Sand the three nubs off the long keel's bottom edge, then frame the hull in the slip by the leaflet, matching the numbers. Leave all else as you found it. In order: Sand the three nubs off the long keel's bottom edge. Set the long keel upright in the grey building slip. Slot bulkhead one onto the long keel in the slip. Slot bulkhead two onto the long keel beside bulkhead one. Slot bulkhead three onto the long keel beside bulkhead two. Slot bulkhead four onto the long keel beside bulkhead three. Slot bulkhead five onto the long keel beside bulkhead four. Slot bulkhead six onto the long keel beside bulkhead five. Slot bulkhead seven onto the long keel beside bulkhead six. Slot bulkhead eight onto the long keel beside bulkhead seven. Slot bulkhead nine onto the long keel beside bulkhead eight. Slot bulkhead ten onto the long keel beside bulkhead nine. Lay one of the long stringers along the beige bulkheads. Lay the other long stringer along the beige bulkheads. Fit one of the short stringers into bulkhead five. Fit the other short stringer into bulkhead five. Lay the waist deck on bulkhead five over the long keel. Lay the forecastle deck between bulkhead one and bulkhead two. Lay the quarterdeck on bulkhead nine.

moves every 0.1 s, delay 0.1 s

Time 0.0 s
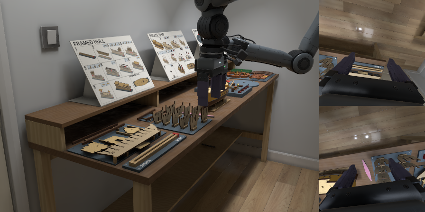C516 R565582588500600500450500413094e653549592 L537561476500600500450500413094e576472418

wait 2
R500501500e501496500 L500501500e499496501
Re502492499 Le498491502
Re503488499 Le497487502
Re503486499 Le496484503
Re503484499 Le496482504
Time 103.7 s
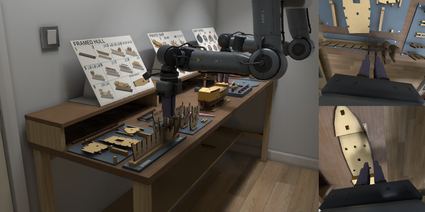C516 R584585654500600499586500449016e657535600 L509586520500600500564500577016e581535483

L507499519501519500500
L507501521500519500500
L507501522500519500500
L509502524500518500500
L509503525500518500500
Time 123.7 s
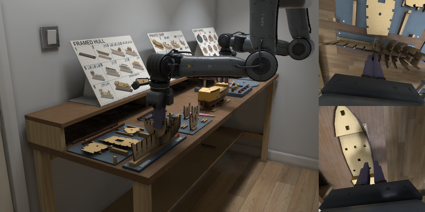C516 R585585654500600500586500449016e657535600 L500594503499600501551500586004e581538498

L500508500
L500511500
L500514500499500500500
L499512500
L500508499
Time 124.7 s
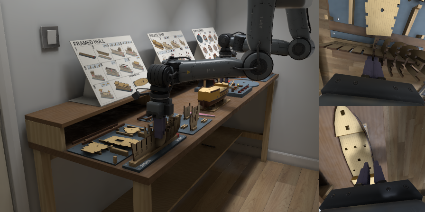C516 R585585654500600500586500449016e657535600 L500601503499600500551500586004e581538509

hold
hold
hold
hold
hold
L499486502
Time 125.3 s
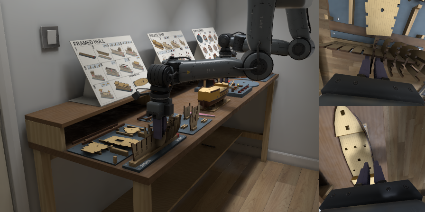C516 R585585654500600499586500449016e657535600 L500601503499600500551500586016e581538509

L499474506500502500500
L499474511500508500500e501496464
L500481521501514500500e500497478
L500487529500517500500e495498486
L498490532500518500500
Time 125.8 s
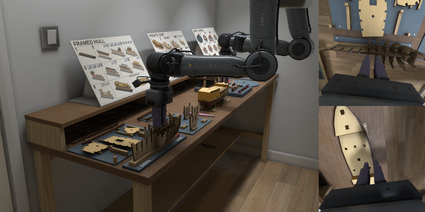C516 R585585654500600499586500449016e657535600 L500590510499600500564501577016e579537492

L498492536500518500500
L498495538500518500500
L498497533501519500500
L498498528501519500500
L499499527500518500500
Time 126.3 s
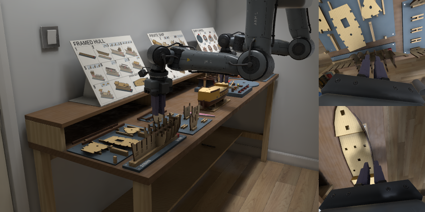C516 R585585654500600500586500449016e657535600 L498587530499600500588501547016e574537493

L498498528500518500500
L498499529500518500500
L498500531500519500500
L499500531500519499500
L498499531501518500500
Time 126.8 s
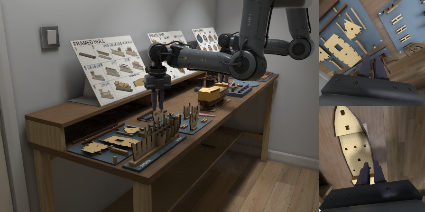C516 R585585654500600500586500449016e657535600 L498587545499600500599501516016e568538499

L498500531501518500500
L499500532500518500500
L498499531500518500500
L498500531500518500500
L499500532500519500500
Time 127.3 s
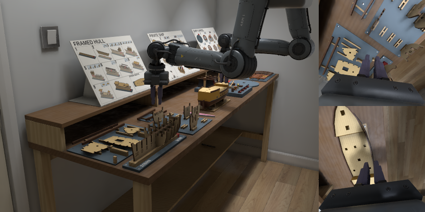C516 R585585654500600500586500449016e657535600 L496587564500600500598500478016e563537509

L499500531500519500500
L498502528501518500500
L498506524501517500500
L500513517500511500500
L500517510
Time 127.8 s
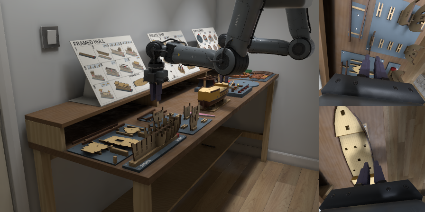C516 R585585654500600500586500449016e657535600 L496590578500600500586500449016e561536519

L500512504
L500504501
hold
L500500500
hold
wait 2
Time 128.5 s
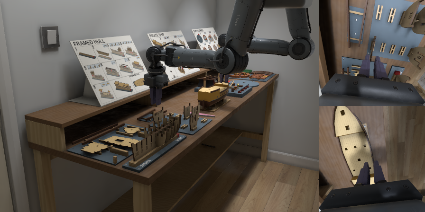C516 R585585654500600500586500449016e657535600 L496593579500600500586500449016e562536521

hold
L500510500500501500500
L499519500
L500522500
L499521500
L500520500
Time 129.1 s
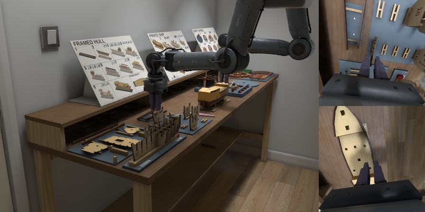C516 R585585654500600500586500449016e657535600 L495602579500600500585500448016e564536524

L500516500
L500509500
hold
hold
L500500500
L500500500500500500484
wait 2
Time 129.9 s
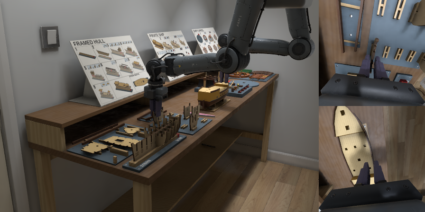C516 R585585654500600499586500449016e657535600 L495607579500600500585500448016e565536526

hold
hold
hold
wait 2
L500486499
L500472495500499500500
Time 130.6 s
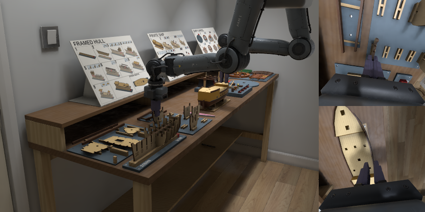C516 R585585654500600500586500449016e657535600 L496606579500600500585500448004e564536525

L499468485500492500500
L500468475500486500500
L501469468500483499500
L500472464500481499500
L500477462500481499500
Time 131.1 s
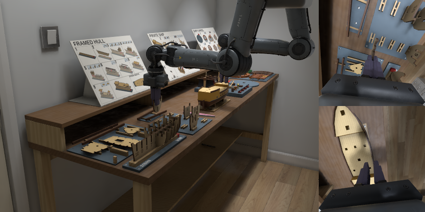C516 R585585654500600499586500449016e657535600 L495588567499600501595501468004e563537510

L500482461499481499500
L500488464499481500500
L500492469500481500500
L501496471500482500500
L500497470500482500500
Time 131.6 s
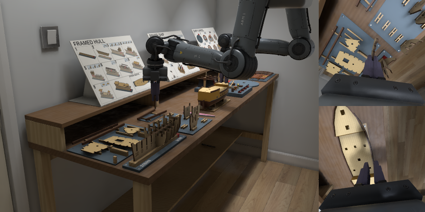C516 R585585654500600499586500449016e657535600 L496580546499600501600500507004e564537496

L500499468500481500500
L500500466500481500500
L500500466499482500500
L500500466499482500500
L500500466500482500500
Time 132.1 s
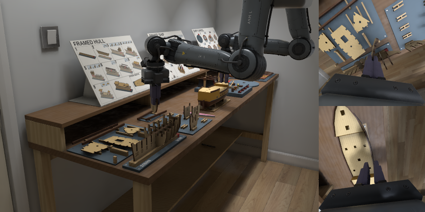C516 R585585654500600499586500449016e657535600 L496580530499600500592501538004e569536488

L500500466500482500500
L500500467500481499500
L500500467500481500500
L500500466499482500500
L500501466499482500500
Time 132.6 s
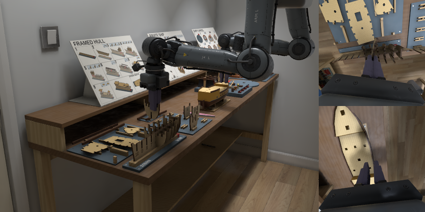C516 R585585654500600499586500449016e657535600 L496580511499600501573500569004e573535484

L499503469500482500500
L500507474500483500500
L500514482500490500500
L500519490500497500500
L500513497
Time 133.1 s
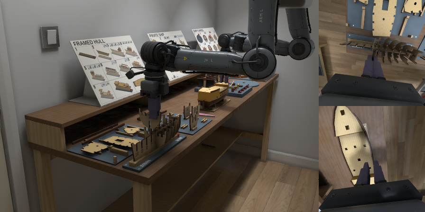C516 R585585654500600499586500449016e657535600 L496586497500600501552499585004e576536488

L500504499499500500500
hold
hold
hold
hold
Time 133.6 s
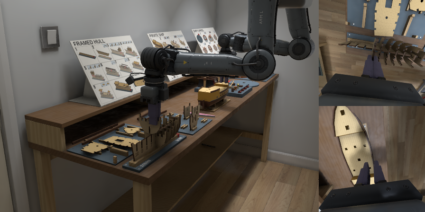C516 R585585654500600499586500449016e657535600 L496587497500600500552500585004e576536489

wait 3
L501502499
L502505499
L501512500501499501500
L500517500
L500515501500500500500
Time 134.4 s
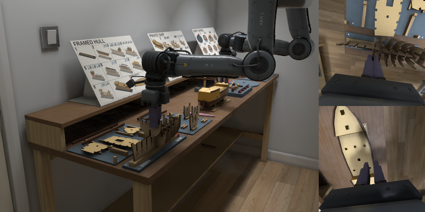C516 R585585654500600500586500449016e657535600 L496592497499600501551499586004e577538496

L500510499
L499508499
L500509500
L500512500
L500514500
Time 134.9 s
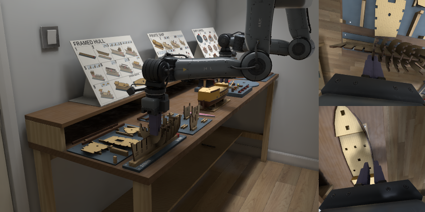C516 R585585654500600500586500449016e657535600 L496597496499600501551500586004e577538505

L500512500
L500508500
L500504500
hold
hold
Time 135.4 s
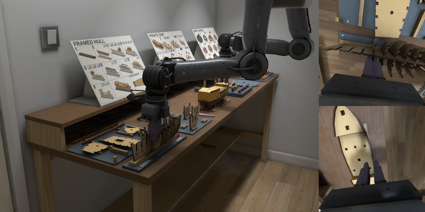C516 R585585654500600500586500449016e657535600 L496601496499600501551500586004e576538511

L500500500500500500512
hold
hold
hold
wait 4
L500486499
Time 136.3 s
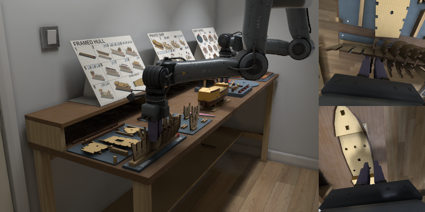C516 R585585654500600499586500449016e657535600 L496601496499600501551500586016e576538511

L500472501
L503466506499503500500
L508468516500508500500
L514480526501513499500
L517492534501517499500
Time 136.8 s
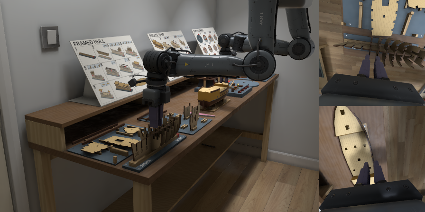C516 R584585654500600499586500449016e657535600 L498587501498600500558501581016e579536487

L518498538500519499500
L518500537500519500500
L517501536500518500500
L518501538500518500500
L517501538501519500500
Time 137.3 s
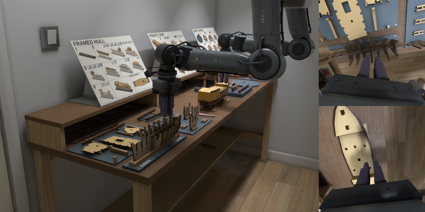C516 R585585654500600500586500449016e657535600 L508586522499600500583501556016e581535484

L518502537501519499500
L518502538500518500500
L517502537500518500500
L517503537501519500500
L518504538501519500500
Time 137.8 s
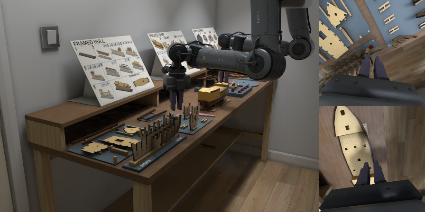C516 R585585654500600500586500449016e657535600 L518587542500600500597500523016e579535485

L518505538500518500500
L517505537500518500500
L517504537500519499500
L518505538500519499500
L518505538501518500500
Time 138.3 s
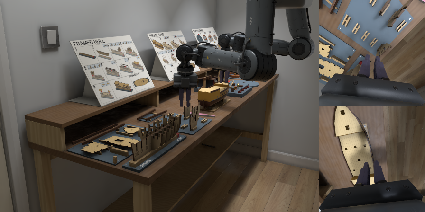C516 R585585654500600500586500449016e657535600 L528590563500600499599500487016e573537493

L518505537501518500500
L517505537500518500500
L516504535500517500500
L514503528500514499500
L510503520500510499500
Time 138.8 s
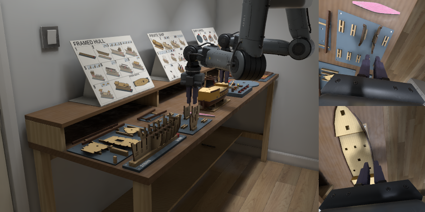C516 R585585654500600500586500449016e657535600 L537593583500600499589500455016e571538504

L505501511501506500500
hold
hold
hold
hold
